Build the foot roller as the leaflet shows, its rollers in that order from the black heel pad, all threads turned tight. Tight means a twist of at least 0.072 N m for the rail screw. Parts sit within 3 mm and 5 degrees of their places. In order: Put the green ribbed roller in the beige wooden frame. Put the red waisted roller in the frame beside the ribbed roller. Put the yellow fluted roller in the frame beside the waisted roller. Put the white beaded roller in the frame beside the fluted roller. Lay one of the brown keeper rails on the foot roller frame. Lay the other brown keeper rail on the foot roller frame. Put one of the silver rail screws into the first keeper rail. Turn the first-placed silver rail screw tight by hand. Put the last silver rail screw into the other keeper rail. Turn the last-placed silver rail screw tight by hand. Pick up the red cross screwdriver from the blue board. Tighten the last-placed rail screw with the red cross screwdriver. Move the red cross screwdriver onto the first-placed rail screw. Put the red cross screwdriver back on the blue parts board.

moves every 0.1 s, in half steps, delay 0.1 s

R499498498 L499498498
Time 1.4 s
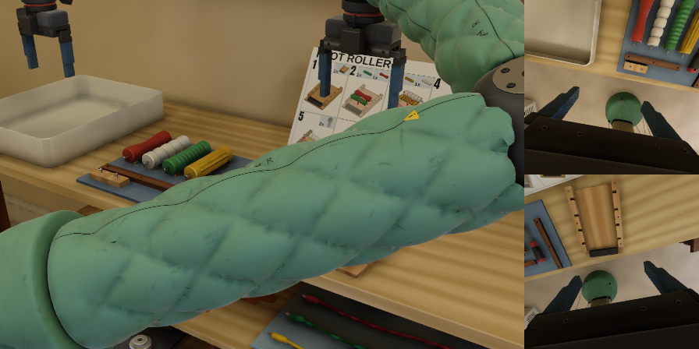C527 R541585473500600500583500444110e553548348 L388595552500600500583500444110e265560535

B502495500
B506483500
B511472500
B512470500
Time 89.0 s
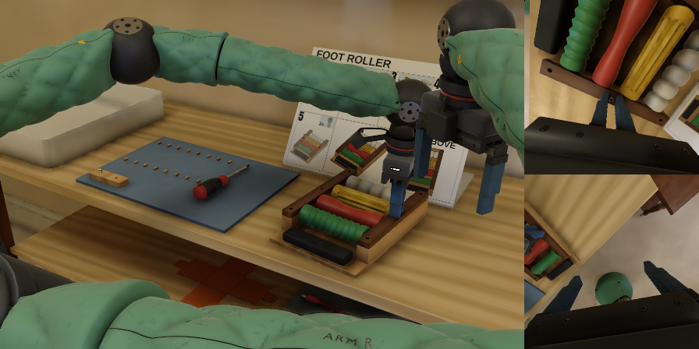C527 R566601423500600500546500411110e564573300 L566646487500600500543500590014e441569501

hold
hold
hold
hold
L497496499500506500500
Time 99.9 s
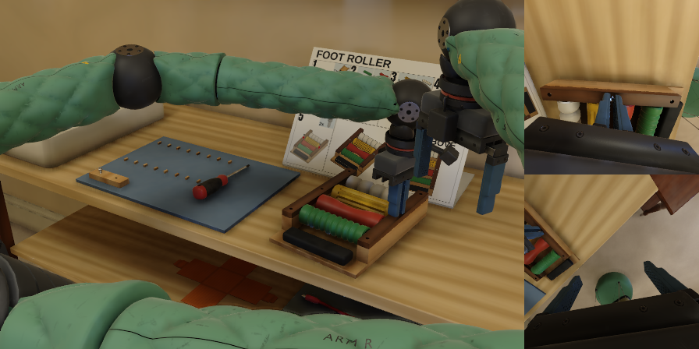C527 R566601423500600500546500411110e564574300 L566646487500600500419500441007e440583505

L497496499500604500500
L497496499500604500500e513520486
L497496499500602500500
L497496499500600500500e515518485
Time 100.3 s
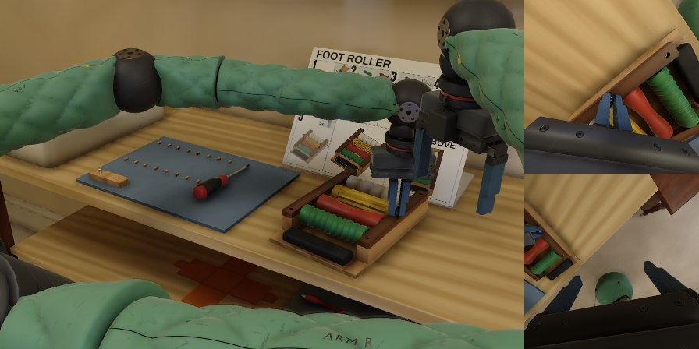C527 R566601423500600500546500411110e564573300 L566646487500600500401500516007e440584506

L497496499500602500500
L497496499500602500500e515518485
L497496499500602500500
L497496499500602500500e515516485
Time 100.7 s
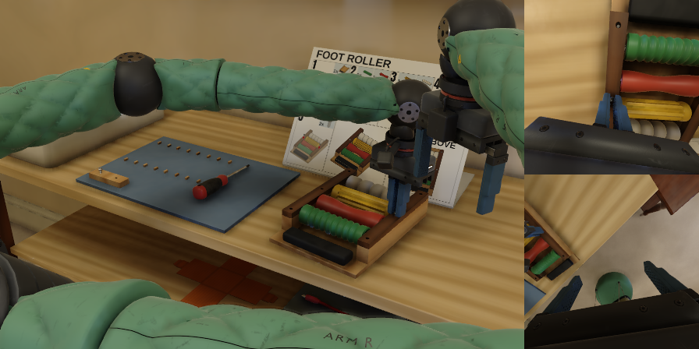C527 R566601423500600500546500411110e564573300 L566646487500600500440500580007e440586506

L497496499500604500500e510512485
L497496499500578500500
L497496499500538500500
hold
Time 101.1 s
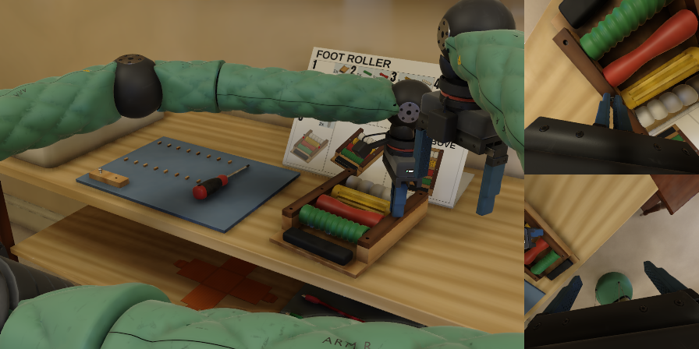C527 R566601423500600500546500411110e564574300 L566646487500600500501500600007e440587506

hold
hold
L497496499500500500510
L496496500500500500507
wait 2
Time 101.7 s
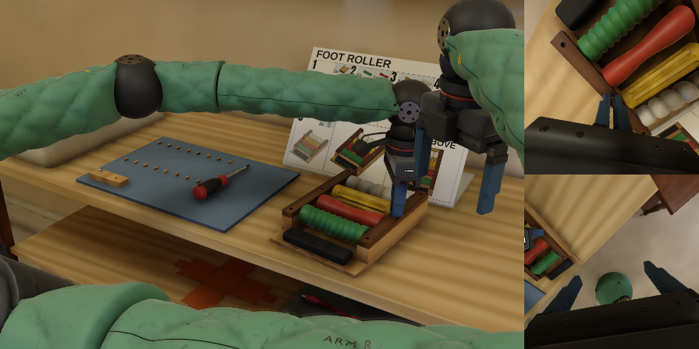C527 R566601423500600500546500411110e564574300 L566646487500600500502500600011e440587506

hold
hold
L497496499499476498500
L497496499499434498500e513502486
L497498499500406500500
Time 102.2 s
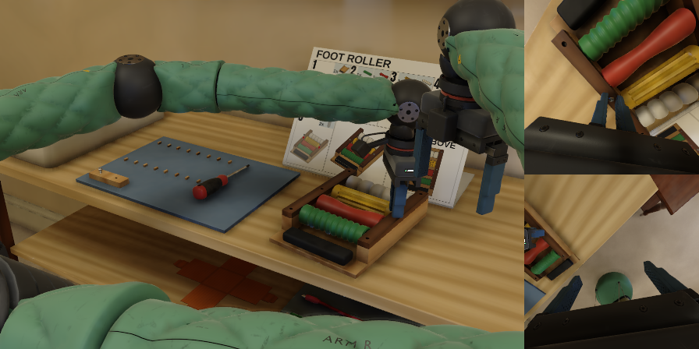C527 R566601423500600500546500411110e564574300 L566646487500600500495500600014e440587506

L497496499500400500500
L497496499500400500500e517508484
L497496499500398500500
L496496497500398500500e512500484
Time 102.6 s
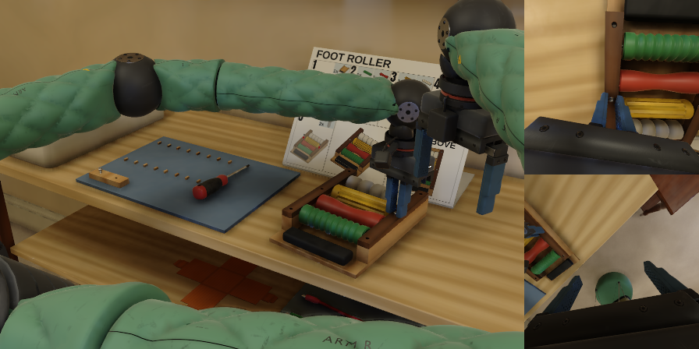C527 R566601423500600500546500411110e564574300 L566646487500600500429500571014e440586506

L497498499500400500500
L498494501500398500500e516502483
L497496499500398500500
L497496499500398500500e514502484
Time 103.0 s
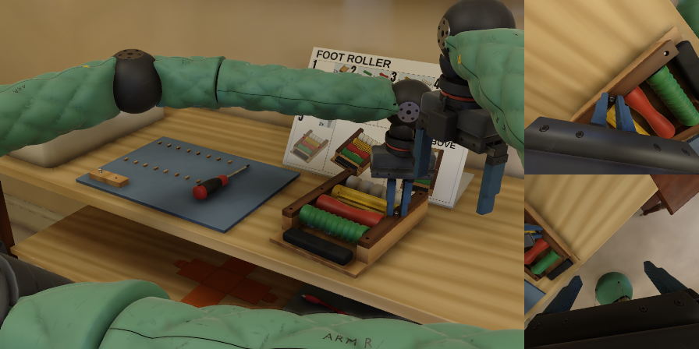C527 R566601423500600500546500411110e564574300 L566646487500600500400500500014e440584506

L496498497500396500500
L497496499500396500500
L497496499500396500500e516504483
L497496499500398500500
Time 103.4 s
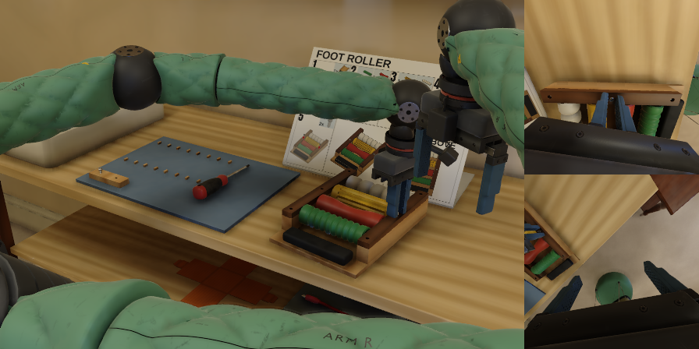C527 R566601423500600500546500411110e564573300 L566646487500600500422500437014e440583506

L497496499500400500500e514504484
L496496500500398500500
L496496500500398500500e514500484
L497496499500398500500
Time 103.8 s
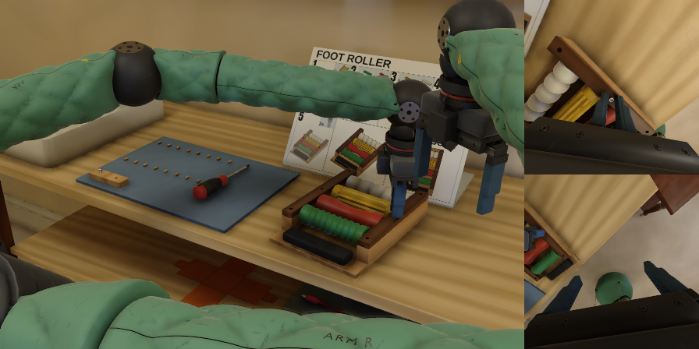C527 R566601423500600500546500411110e564573300 L566646487500600500490500401014e440581505

L497496499500400500500
L497496499500396500500e514504484
L497496499500398500500
L497494499501400497500e515500485
